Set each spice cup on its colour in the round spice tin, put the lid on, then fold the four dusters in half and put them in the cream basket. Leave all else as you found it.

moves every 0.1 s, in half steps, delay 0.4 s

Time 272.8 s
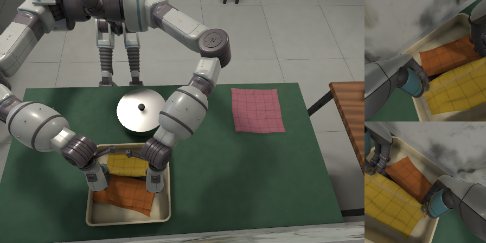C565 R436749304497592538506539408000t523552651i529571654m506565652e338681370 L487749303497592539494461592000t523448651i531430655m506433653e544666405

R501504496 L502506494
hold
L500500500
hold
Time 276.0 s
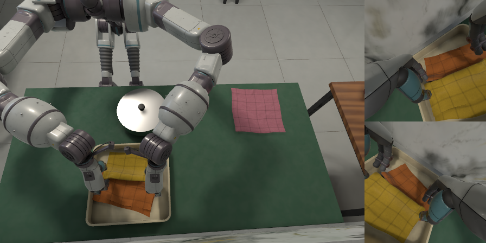C565 R437741301498595530506530405034t521531653i530585655m506585655e337676371 L487741300498596529494471595035t521469653i530415654m505414654e545663407

Rt500498500i500501500m500501500 Lt500501500
hold
hold
R500496503 L499496504497500500500
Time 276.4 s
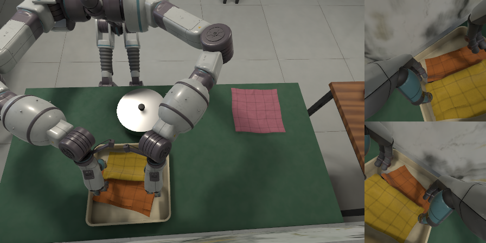C565 R437740301498596528506528404051t522523653i530594655m506594655e336675371 L487740300499596528494472596051t521478653i530406654m505407654e546662408

R500490507496500499500 L498490509494500501500t500501500i500499500m500499500
R499482514491500498500 L499480517493500500500
R497476520488500499500t500499500i500501500m500501500e478474509 L499472524490500500500m500499500
R499474532487500500500 L499468534487500500500
R500474540487500500500 L503472542486500499500
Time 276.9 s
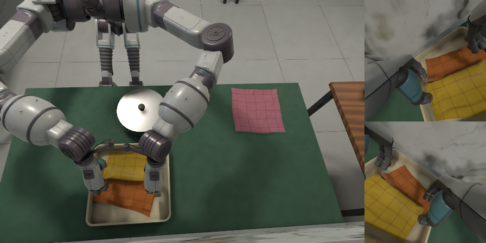C565 R437740301498596528506528404053t522522653i530594655m506595655e336675371 L487739300498596527494473596052t521478653i530406654m505406654e546662409

R504480548488500499500 L507478550487500500500
R504486554490500500500 L506486558490500500500
R505494559492500501500 L510492563493500500500e543506556
R507496563494500501500 L510494566494500501500e540512553
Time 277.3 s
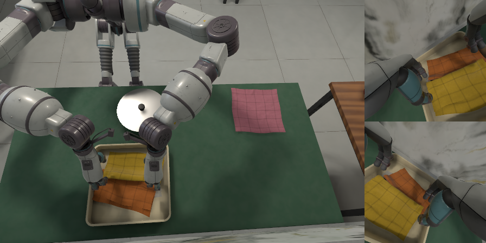C565 R436735307499598519506519402054t521521653i530595655m506595655e331670373 L487733306499598518494482598054t521479653i530405654m505405655e551659415

R508496559496500499500 L510498560494500501500e535512549
R505498549496500499500 L507498550496500499500e528510542
R502498534497500500500 L505498536
R501500521 L503500522500500500500
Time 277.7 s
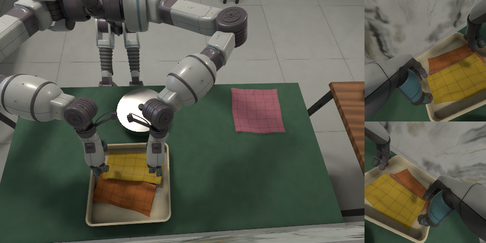C565 R437732318499599511506511401054t521521653i530595655m506596655e326667375 L489730318499599510493490599054t521479653i530405654m505405655e560658427

L501502508
R502502501
L500500500
hold
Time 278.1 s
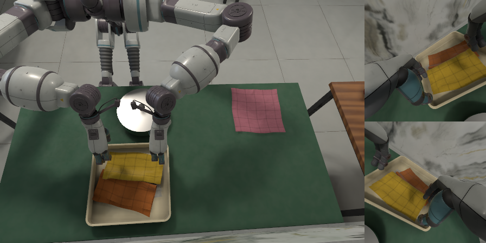C565 R439731328500600507506507400054t521521653i530595655m506596655e324666376 L491730328499600507493493600054t521479653i530405654m505405655e567661436

hold
hold
B500501500
B499502500
B498504500
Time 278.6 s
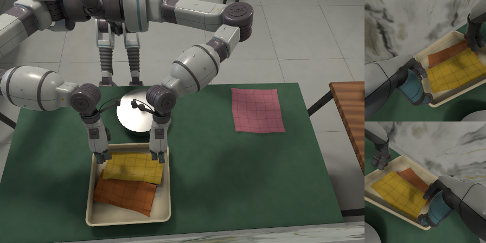C565 R439731328500600508506508400054t521521653i530595655m506596655e324666376 L491730329499600507493493600054t521479653i530405654m505405655e568661437

B497507500
B497509500
B496511501
B495513501
B494516500
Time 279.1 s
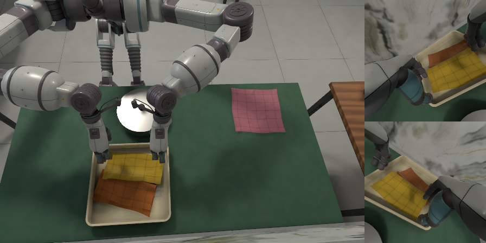C565 R439731329500600508506508401054t521521653i530595655m506596655e325666376 L492730329499600507493493600054t521479653i530405654m505405655e568661438

B493518500
B493520500
B492521501
B491523501
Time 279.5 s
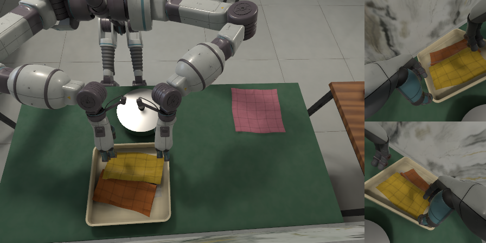C565 R444731331500600508507508401054t521521653i530595655m506596655e330666378 L496730331499600507493493600054t521479653i530405654m505405655e573661440

B490525501
B490527500
B489529500
B489530501
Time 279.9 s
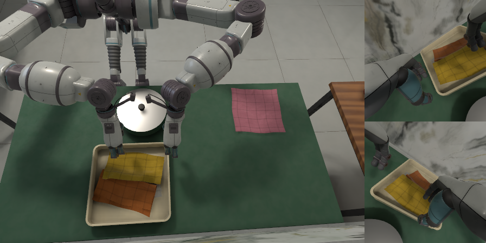C565 R453731334500600508507508401054t521521653i530595655m506596655e338666382 L505730335499600507493493600054t521479653i530405654m505405655e581661444

B488532501
B488533501
B487534501
B486536501
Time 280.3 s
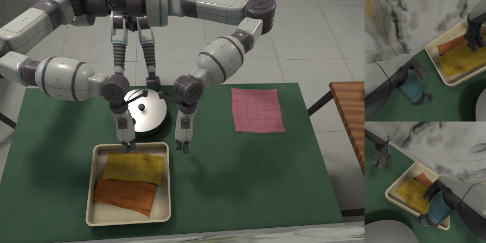C565 R464731339500600508507508401054t521521653i530595655m506596655e349666387 L516730340499600507493493600054t521479653i530405654m505405655e593661449

B486537501
B486538501
B486538501
R500500500 B485539501
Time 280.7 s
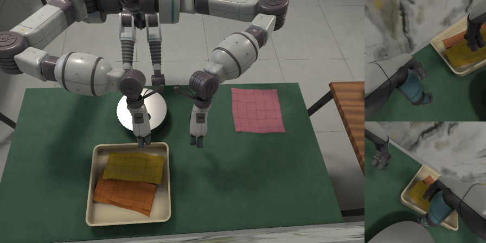C565 R479731346500600508507508401054t521521653i530595655m506596655e364666392 L531730347499600507493493599054t521479653i530405654m505405655e607661455

B485539501
B485540501
B485541501
B484541501
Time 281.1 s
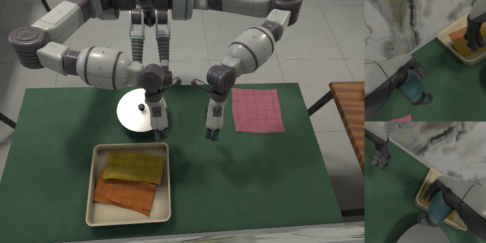C565 R495731353500600508507508401054t521521653i530595655m506596655e380666399 L547730354499600507492493599054t521479653i530405654m505405655e623661463

B484540501
B485540501
B485541501
B485540501
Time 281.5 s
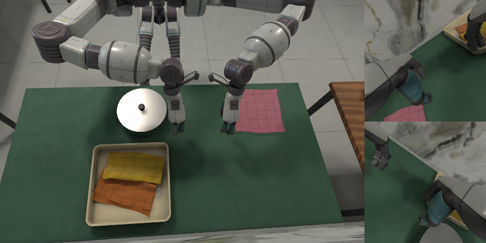C565 R513731361500600508508508401054t521521653i530595655m506596655e397666407 L565730362499600507492493599054t521479653i530405654m505405655e640661471

B485540501
B485539501
B485538501
B486537501
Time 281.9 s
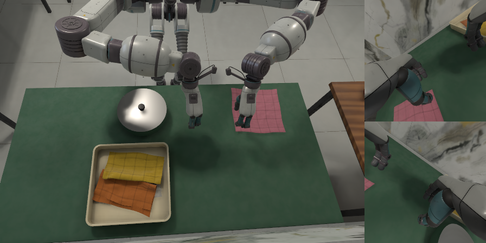C565 R530731369500600508508508401054t521521653i530595655m506596655e415666414 L582730370499600507492493599054t521479653i530405654m505405655e658661480

B487537501
B487536500
B487535500
B487533501
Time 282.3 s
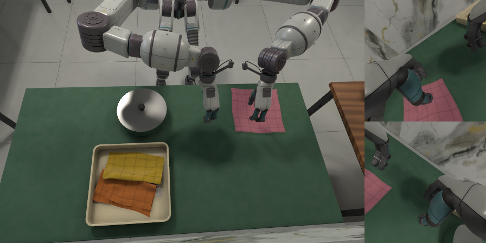C565 R548731376499600508508508401054t521521653i530595655m506596655e432666422 L600730378499600507492493599054t521479653i530405654m505405655e674661488

B488531501
B488530501
B489529501
B490527501
